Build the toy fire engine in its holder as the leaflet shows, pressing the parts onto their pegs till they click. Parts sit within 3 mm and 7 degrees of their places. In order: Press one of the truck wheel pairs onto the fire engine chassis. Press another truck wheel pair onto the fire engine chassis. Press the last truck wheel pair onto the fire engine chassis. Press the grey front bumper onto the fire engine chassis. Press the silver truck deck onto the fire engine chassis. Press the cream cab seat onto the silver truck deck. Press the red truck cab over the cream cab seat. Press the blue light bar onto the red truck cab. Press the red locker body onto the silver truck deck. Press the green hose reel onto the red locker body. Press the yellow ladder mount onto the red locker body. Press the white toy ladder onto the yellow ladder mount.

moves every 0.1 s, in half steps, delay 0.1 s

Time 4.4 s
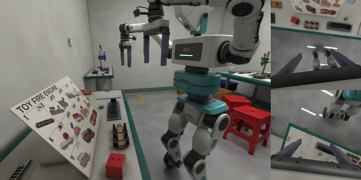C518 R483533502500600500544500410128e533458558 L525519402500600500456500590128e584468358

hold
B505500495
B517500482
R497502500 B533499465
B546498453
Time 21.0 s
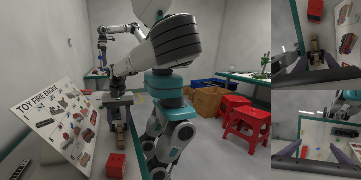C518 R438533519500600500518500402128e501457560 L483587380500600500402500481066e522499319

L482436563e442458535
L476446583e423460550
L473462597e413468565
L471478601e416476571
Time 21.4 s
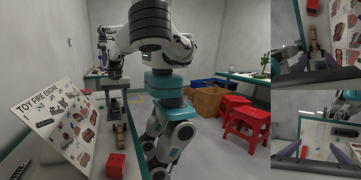C518 R438533519500600500518500402128e501457560 L478575397500600499402500481066e506490330

L471490604e418484582
L471498607e424492588
L470504608503502500500e432500591
L470510605e442506593
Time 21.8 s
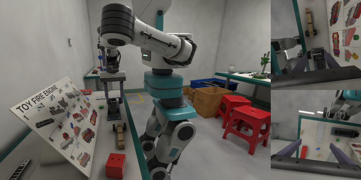C518 R438533519500600500518500402128e501457560 L472574420501600499402501482066e488488350

L473522594
L476532583
L483542560
L489544535
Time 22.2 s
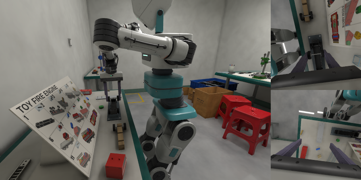C518 R438533519500600500518500402128e501457560 L467581439501600500402501482066e479493368

L494536514
L497524503
L500512500
hold
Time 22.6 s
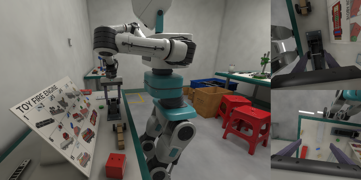C518 R438533519500600500518500402128e501457560 L466587441500600500402500482066e478496370

hold
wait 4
L499504499
L499508499499498501500
L499514499
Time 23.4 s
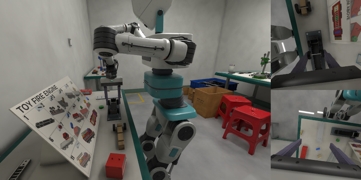C518 R438533519500600500518500402128e501457560 L466587440500600500402500482066e478496370

L500520500
L500524500
L500526500
L500526500
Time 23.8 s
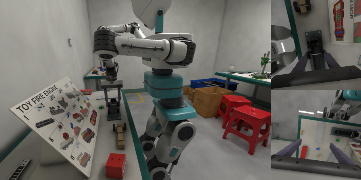C518 R438533519500600500518500402128e501457560 L466591440500600500402500481066e477498370

L500526500
L500522500
L500514500
L500506500
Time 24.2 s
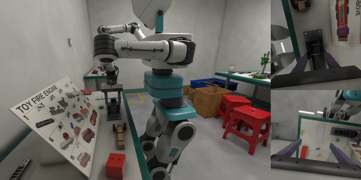C518 R438533519500600500518500402128e501457560 L466597440500600500402500481066e477502371

hold
hold
L500502500500500500530
L500500500
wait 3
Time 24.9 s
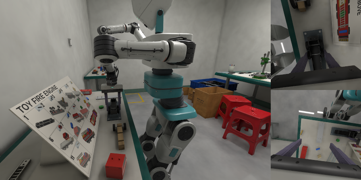C518 R438533519500600500518500402128e501457560 L466597440500600500402500481085e477502371

L500498500
L499490499
L500478497
L505458490
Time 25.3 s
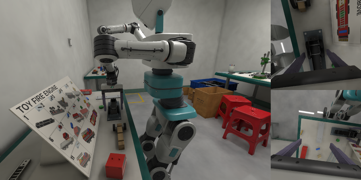C518 R438533519500600500518500402128e501457560 L466596440500600500402500481096e477502371

L508442479
L513432455
L520432434e535450429
L528446410
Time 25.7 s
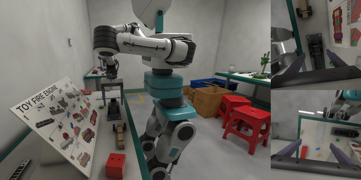C518 R438533519500600500518500402128e501457560 L467584435499600500402499481096e480494364

L534462396
L535482388
L536500384
L533516392e580510413
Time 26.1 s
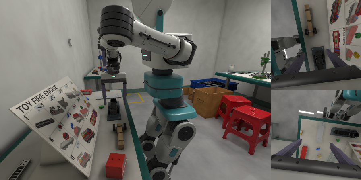C518 R438533519500600500518500402128e501457560 L474575413499600500402499481096e493489342

L531526408
L522538433
L513544458
L505538482
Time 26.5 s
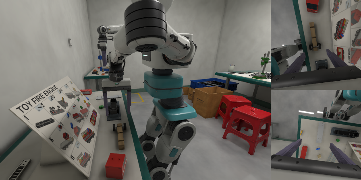C518 R438533519500600500518500402128e501457560 L481581393499600501402499481096e510493326

L502526496
L500512500500500500500
hold
hold
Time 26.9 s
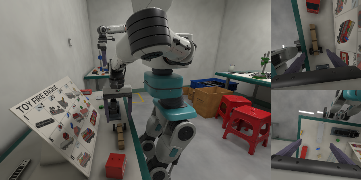C518 R438533519500600500518500402128e501457560 L482587390500600500402500481096e511496325

L500500500
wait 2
L500508500
L500516500
L500526500
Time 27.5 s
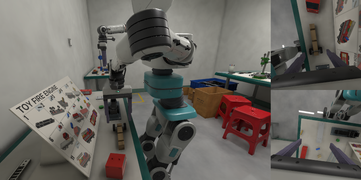C518 R438533519500600500518500402128e501457560 L482588390500600500402500481096e511496325

L500536500
L499542501
L500540503
L501530501e490508507
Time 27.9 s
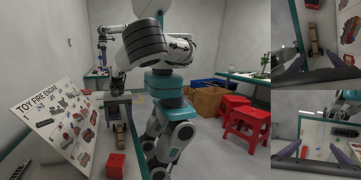C518 R438533519500600500518500402128e501457560 L482596391500600500402500481096e509500326

L500518500500500500500
L500508500
hold
L500500500
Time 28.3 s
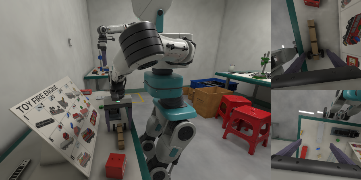C518 R438533519500600500518500402128e501457560 L482600391500600500402500481096e507502327

hold
L500500500500500500460
L500500500500500500460
L500500500500500500460
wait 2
L500500500500500500460
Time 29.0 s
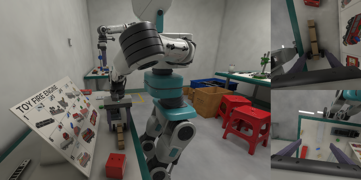C518 R438533519500600500518500402128e501457560 L482600391500600500402500481066e507502327

L500500500500500500490
L500500500500500500490
L500498500500500500490
L500490500
L500478500
L498458504
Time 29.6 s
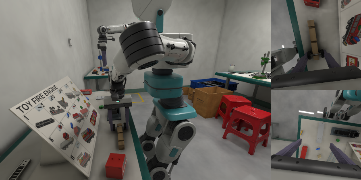C518 R438533519500600500518500402128e501457560 L482598391500600500402500481066e508501326

L497440511
L492428529
L486424552
L478434579e442456560
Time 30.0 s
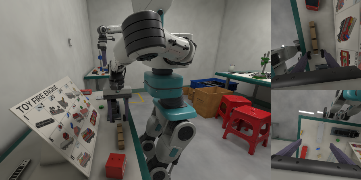C518 R438533519500600500518500402128e501457560 L481586394500600500402500481066e507496327

L473450597
L470468608
L470484614
L470494616
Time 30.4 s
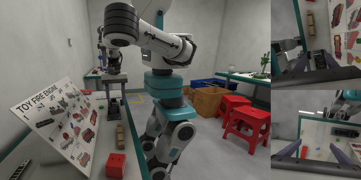C518 R438533519500600500518500402128e501457560 L475575414500600499402500481066e492488344

L468500618e447500610
L467504619
L467508616
L470520608
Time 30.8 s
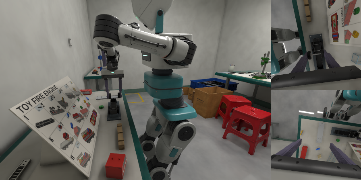C518 R438533519500600500518500402128e501457560 L468574440501600499402500481066e480488369

L472532595
L478544570
L483548543
L490540518
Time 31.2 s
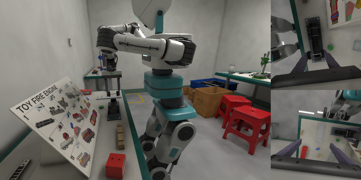C518 R438533519500600500518500402128e501457560 L462582462501600499402501481066e475497392

L496528504
L500514500
hold
L499500499
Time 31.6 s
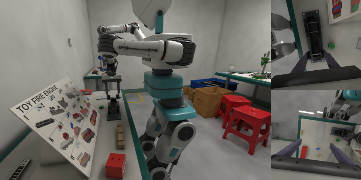C518 R438533519500600500518500402128e501457560 L462587464500600500402500481066e475499393

hold
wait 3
L500504500
L499508501
L499516501
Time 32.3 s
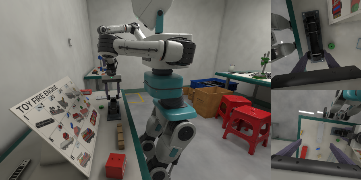C518 R438533519500600500518500402128e501457560 L462587464500600500402500481066e475499393

L500520500
L500522500
L500524500
L500526500
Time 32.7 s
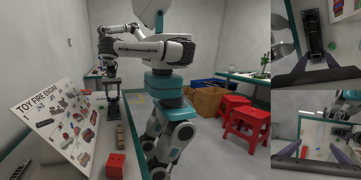C518 R438533519500600500518500402128e501457560 L461591464500600500402500481066e475501393

L499526499
L500522500
L500516500
L500508500
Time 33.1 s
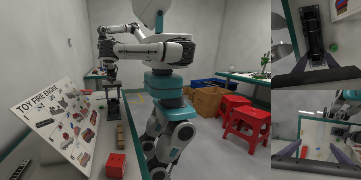C518 R438533519500600500518500402128e501457560 L461597464500600500402500481066e475504394

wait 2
R500500500500500500460 L500502500500500500524
R500500500500500500460 L500500500
R500500500500500500460
hold
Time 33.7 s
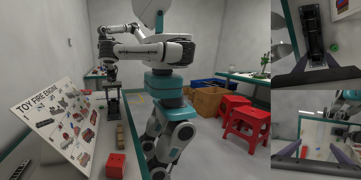C518 R438533519500600500518500402126e501457560 L461597464500600500402500481074e475505394

R500500500500500500469
L500498500
L500490500
L500480497
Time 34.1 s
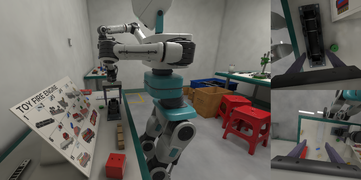C518 R438533519500600500518500402085e501457560 L461597464500600500402500482090e475505394

L500462492
L502446482
L506436459
L509432437499500499500
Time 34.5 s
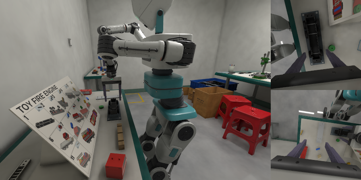C518 R438533519500600500518500402085e501457560 L462587461500600500402500482090e475500391

L511440415e515450417
L512450401
L512460393
L513470389
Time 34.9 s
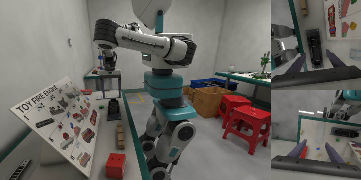C518 R438533519500600500518500402085e501457560 L464575441500600500402500482090e478490373

L513474386
L515476384
L515478384
L515478384e574494409
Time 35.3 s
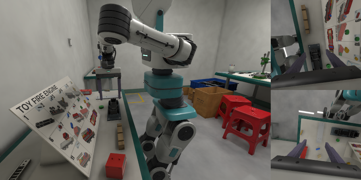C518 R438533519500600500518500402085e501457560 L468568413500600500402500481090e493487343

L515476384e582496415
L515476384e587506421
L513476386e588508433
L513476386
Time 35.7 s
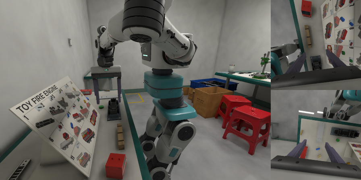C518 R438533519500600500518500402085e501457560 L471563391500600501402500482090e508487329

L513476386
L513476386
L512476393
L511478407
